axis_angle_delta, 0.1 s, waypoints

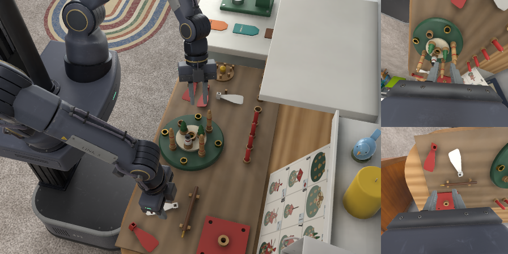R 473 -311 157, 14 0 -99, 0 100 0, 37. L 474 50 168, 13 -40 -91, 94 34 -1, 28. Base. Camera 672 -711 1106, -17 56 -81, 97 25 -3

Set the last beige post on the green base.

right position: 0.0 0.0 0.0
left position: 6.5 10.8 -0.2; rotation: 0.07 -0.02 1.00 18.9
base: 0.0 -0.1 -0.1
